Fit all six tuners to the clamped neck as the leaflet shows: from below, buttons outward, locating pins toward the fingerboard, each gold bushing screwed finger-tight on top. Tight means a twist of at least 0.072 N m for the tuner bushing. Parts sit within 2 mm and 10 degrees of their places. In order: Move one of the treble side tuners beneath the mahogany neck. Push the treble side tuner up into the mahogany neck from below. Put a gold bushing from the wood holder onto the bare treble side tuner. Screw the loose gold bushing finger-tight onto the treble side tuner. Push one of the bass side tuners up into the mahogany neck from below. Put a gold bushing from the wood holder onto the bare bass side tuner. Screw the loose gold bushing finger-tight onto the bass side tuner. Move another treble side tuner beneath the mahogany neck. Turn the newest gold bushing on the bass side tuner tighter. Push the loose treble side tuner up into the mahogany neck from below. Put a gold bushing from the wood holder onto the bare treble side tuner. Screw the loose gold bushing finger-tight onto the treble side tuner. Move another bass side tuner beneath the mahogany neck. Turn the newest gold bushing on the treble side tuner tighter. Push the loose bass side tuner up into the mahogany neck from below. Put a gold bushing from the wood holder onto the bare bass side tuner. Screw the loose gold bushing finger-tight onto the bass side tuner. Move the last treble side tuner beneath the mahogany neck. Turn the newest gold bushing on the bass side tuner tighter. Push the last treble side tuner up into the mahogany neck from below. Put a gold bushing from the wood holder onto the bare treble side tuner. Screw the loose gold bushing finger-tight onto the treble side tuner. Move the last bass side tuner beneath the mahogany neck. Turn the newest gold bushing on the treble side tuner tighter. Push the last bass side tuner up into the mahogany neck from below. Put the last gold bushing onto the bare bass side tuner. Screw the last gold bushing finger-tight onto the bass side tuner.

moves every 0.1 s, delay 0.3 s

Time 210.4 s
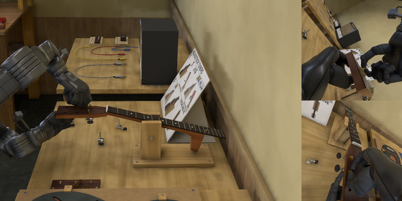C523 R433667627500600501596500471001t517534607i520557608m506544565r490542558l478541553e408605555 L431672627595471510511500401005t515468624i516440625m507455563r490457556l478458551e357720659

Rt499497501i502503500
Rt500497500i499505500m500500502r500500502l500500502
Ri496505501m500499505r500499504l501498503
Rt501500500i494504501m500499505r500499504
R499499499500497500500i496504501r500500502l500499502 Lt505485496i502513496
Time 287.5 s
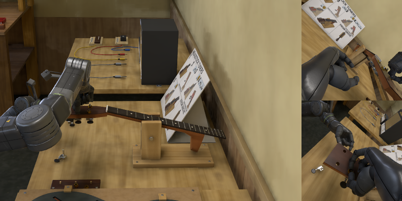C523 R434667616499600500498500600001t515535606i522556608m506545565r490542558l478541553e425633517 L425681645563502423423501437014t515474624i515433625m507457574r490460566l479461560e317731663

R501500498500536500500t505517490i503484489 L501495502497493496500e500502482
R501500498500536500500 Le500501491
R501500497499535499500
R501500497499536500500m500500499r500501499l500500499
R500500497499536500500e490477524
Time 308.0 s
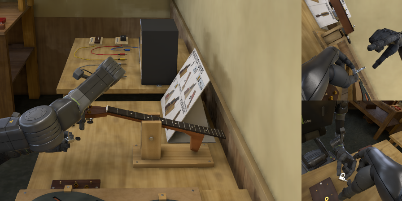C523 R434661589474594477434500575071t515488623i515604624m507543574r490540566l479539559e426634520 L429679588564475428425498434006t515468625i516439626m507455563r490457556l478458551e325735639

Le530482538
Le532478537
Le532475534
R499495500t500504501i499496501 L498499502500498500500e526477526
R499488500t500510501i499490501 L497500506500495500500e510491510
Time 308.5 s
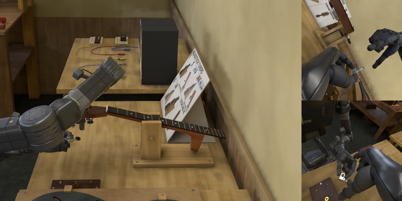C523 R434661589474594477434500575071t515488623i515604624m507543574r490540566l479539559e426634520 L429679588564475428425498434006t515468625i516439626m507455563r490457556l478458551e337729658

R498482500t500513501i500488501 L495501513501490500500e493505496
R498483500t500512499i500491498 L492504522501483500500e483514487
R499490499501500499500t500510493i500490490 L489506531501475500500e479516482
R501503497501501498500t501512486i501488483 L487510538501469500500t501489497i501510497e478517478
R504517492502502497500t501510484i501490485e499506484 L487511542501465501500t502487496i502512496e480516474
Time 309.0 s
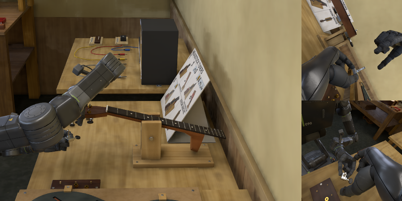C523 R434657589474594477434500575053t515500624i515592626m507543574r490540566l479539559e426633521 L428679592571475434431498427006t516468625i516439626m507455563r490457556l478458551e345723667

R508533485504504495500t501509489i502491492e499513473 L487509545501463501500t502486495i502514495e484513472
R511545480506505493500t501512495i502490498e497521463 L488503543501464501500t502484495i503516494e491510472
R513556475507507491500t501510499i502489500e495528456 L489498539501468501500t502483494i503518493e498507475
R514562473507507490500t501510500i500495500e492530454 L492494531501473501500t501482494i503519493e504504479
R515566471508507489500t500502500i499500500e487531453 L494493524501480500500
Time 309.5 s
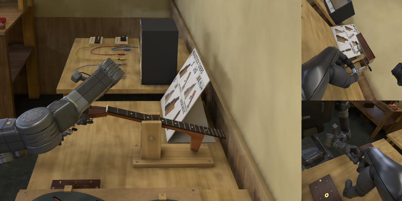C523 R436664585478596482437500578027t516517607i517574608m507543574r490540566l479539559e425634516 L423684613595477478478500403005t516467624i516439626m507455563r490457556l478458551e336730657

R514563473507507489500t499497499i500498499e485529458 L496493515500487500500
R512558475506507490500t499497499i500498500e485527465 Lt501487496i503515495
R509546481505505492500t500502500e487521474 L499497503t500493498i501509497
R507532486504504494500t501504500
R504520492502503496500
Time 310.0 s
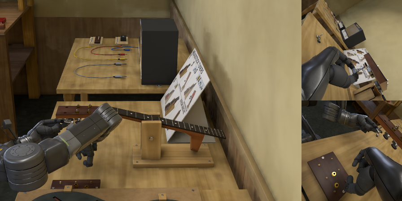C523 R444695572493600496447500584015t517525606i517566607m507543574r490540566l479539559e421648495 L420682626597478512512501401005t516467624i515439626m507455563r490457556l478458551e336732649

R501509497i501496499
R499502500500500499500t500499500i500499500
Rt500501500i500499500
R499498500i500502500
Ri500501500
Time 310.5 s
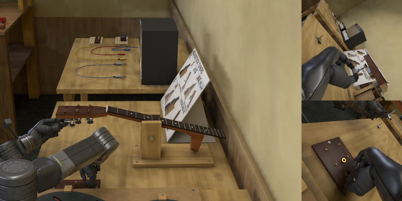C523 R447707567500600500451500587011t517528606i518564608m507543574r490540566l479539559e417654486 L420682627597478513513501401005t516468624i515439625m507455563r490457556l478458551e337732648

hold
R499499501
R499501501 L499498500501501499500
R499504501 L499497500501502499500
R499507501 L499496501501502498500
R499508500 L499496501
R499507500 L499496501
R499504500t500504500i500496500 L499497500
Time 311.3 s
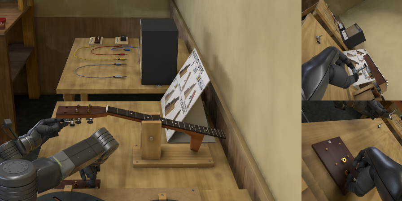C523 R448708567500600500451500587010t517529606i518565608m507543574r490540566l479539559e417655487 L420681626597478511511502401005t516468624i515439625m507455563r490457556l478458551e336731649

Rt500505500i500495500 L499497500500500499500
R499500501500501500500i500495500 L499497500
R499499501i500495500 L500496501500500499500
R499499501500500500500t500501500i500495500 L500496501500500499500
Rt500502500i501495500
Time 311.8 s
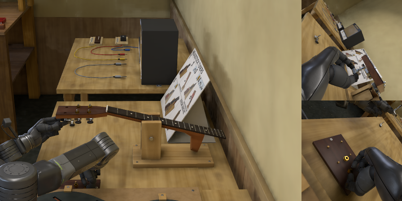C523 R448711567500600500451500587004t517533606i518561608m507543574r490540566l479539559e417656487 L420680626597476510511502401005t516468624i515439625m507455563r490457556l478458551e337731649

Rt500499499i500499499 L499497500500500499500
R499499500t501502498i501497498m500500499r500500499l500501499
Rm500500497r500500497l501501498
Rt501504499i501496499l501500498 L499498501
Rt500504499i500495498m500500497r500500497l500500498
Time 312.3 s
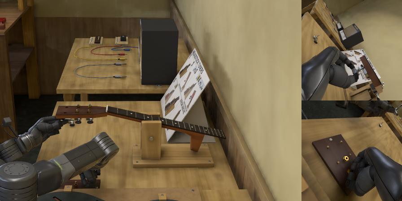C523 R448711567500600500451500587001t517534606i519557608m507543574r490540566l479539559e417656487 L421679626596475510511502401005t516468624i515439625m507455563r490457556l478458551e338731649

Rt500505498i501494497m500500497r500500497l500500498
Rt500506497i501493496m500500497l500500498
Rt501507497m500500497r500501497l501501498
R499498501 Lt499492498
R499497501t501508496i502491495m500500497r500501498l500501498 L498498501
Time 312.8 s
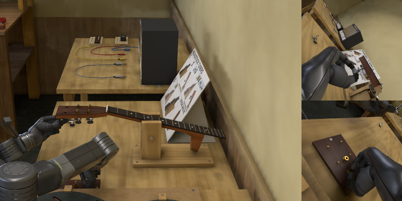C523 R448711567500600500451500587001t518534606i518557608m507544569r490540562l479539556e417656487 L421678626596475510511502401005t516468624i515439625m507455563r490457556l478458551e338731649

R499494501 L498496501
R499492500t501508496m500501498r499501498l500500498 L498495501
R499490501 L499494501
R499490502500499500500m500501498r500501498l500501499 L499494500
R498482506500495500500 L499494501
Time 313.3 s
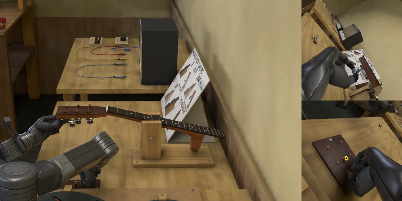C523 R448710567500600500451500587001t518534606i519556608m507544565r490541558l479541553e417656487 L421678626596475510511502401006t515468624i515439625m507455563r490457556l478458551e338731649

R497473511499491501500e508488514 L499494501
R494461519499486501500e513482524 L499494501
R491453527498481502500e516479534 L498494501
R485448533498478502500e517478542 L498494501
R480446538498477502500e515476546 L499494501
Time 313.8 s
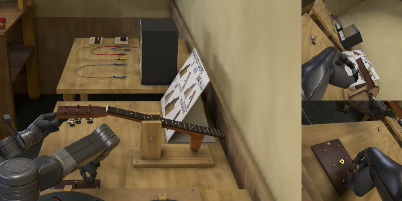C523 R447704569500600500446500584001t518534606i519556608m507545563r490542556l478542551e419654489 L421676626596475510511502401006t515468624i515439625m507455563r490457556l478458551e339731648

R475450541499480501500e512477546 L499494501
R472453544499482500500e509478548 L499494500
R471459547500485500500e506479549 L499495500
R471463551500487500500e502478552 L499495501
R473470555501490500500 L498497501t502491498i502510497
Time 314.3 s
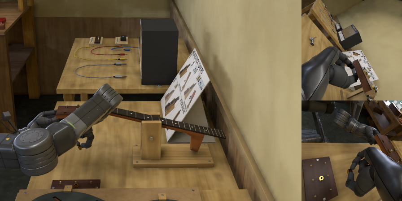C523 R440680585498600497421500561001t518534606i519556608m507545563r490542556l478542551e426643508 L421673627596475510511502401006t514468624i515439625m507455563r490457556l478458551e340731648

R476473559502491499500
R482481557502493499500 Lt503488497i502512496
R487486551502495498500e490491553 Lt503486496i502514495
R491490539502497499500e489490540 Lt503484495i503515495
R494493527e491495528 Lt503483495i503517494
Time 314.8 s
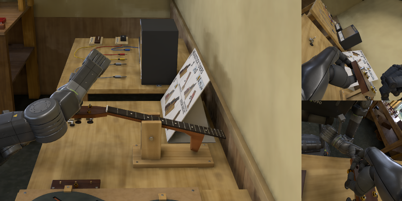C523 R426662613499600498409500542001t518534606i519556608m507545563r490542556l478542551e425633540 L421672627596475510511502401006t514468624i516440625m507455563r490457556l478458551e341731647

R497496514e495498516 Lt503481494i503519493
hold
R499499500501500499500 Lt504481494
hold
hold
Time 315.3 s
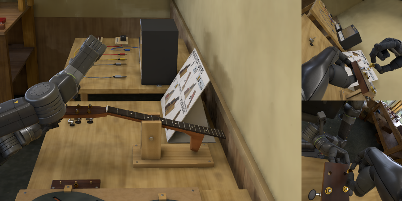C523 R423659628499600500408500538001t518534606i519556608m507545563r490542556l478542551e422630553 L421672627596475510511501401005t514468624i515440625m507455563r490457556l478458551e341731647

R499501500
R499502500
R499504500
R498505500
R498506500
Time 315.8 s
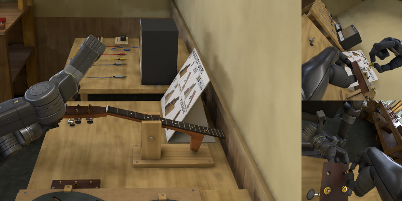C523 R423659628500600500408500538001t518534606i519556608m507545563r490542556l478542551e422630553 L421672627596475510511502401005t514468624i515440626m507455563r490457556l478458551e341731647

R498506500
R499505500
R499505500
R499505499
R499506499
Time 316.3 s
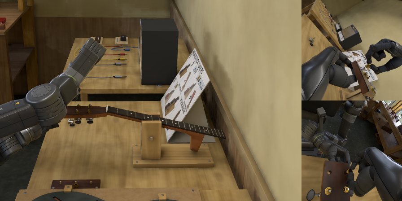C523 R423662628500600500408500538001t518534606i519556608m507545563r490542556l478542551e423632552 L421672627596475510511502401005t514468624i515440626m507455563r490457556l478458551e341731647

R499506499
R499505500
R499504500
R499503500500504500500
R500501499500523500500e505496475 Lt505481494
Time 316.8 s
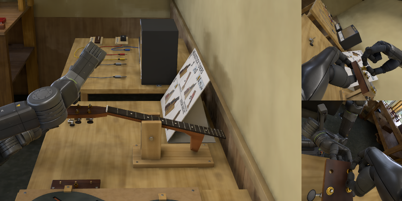C523 R423665628500600500408500538001t518534606i519556608m507545563r490542556l478542551e423633552 L421672627596475510511502401005t514468624i515440626m507455563r490457556l478458551e341731647

R501500498500545500500
R501500497500559500500e503482442
R500500497500563500500
R499499498501560500500e487461459
R499500498501556500500
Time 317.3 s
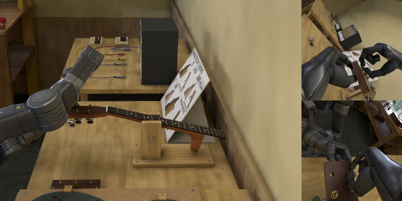C523 R423666628500600500421500562001t518534606i519556608m507545563r490542556l478542551e425632543 L421672627596475510511502401005t514468624i515440626m507455563r490457556l478458551e341731647

R499500498501552500500e472446486
R498500498501550500500
R498500499500549500500
R498500499500551500500
R498500498500552500500
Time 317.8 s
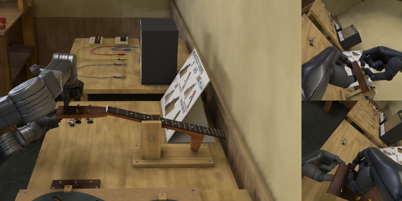C523 R424666627500600500507500600001t518534606i519556608m507545563r490542556l478542551e419614526 L421672627596475510511502401005t514467624i515440626m507455563r490457556l478458551e341730648

R497500498500556499500e471475537
R497500499499560499500e494500540
R497500499500563499500e505514545
R497500500500563499500e500514551
R497500500499549499500e500514542 L499497500
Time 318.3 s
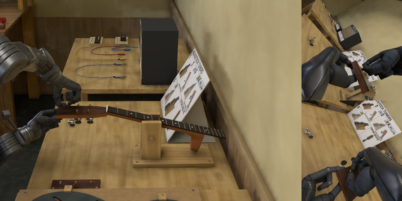C523 R424666626499600500579500561001t518534606i519556608m507545563r490542556l478542551e400592536 L421672627596475510511502401005t515467624i515440626m507455563r490457556l478458551e341730647

R497499501499527500500t502507497i501492495l500500499e504513524
Rt501504499i500496498
R499500500500501500500t501500500i501500500l500500501e508508501
Rt500499500i500501500l500500501e507507500
Rt500498500i500502500 Lt506482494
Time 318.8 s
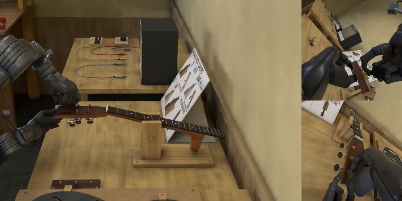C523 R423666626500600500598500479001t517534606i519556608m507545563r490542556l478542551e402599554 L421672627596475510511502401005t515467624i515440626m507455563r490457556l478458551e341731647

Rt500497500i500503500
Rt500496500i500504500
Ri500504500m500500501r500500501
Rt500501500i499503500m500499505r500500503l501498503
Rt500502500m500499506r500499503l500499503
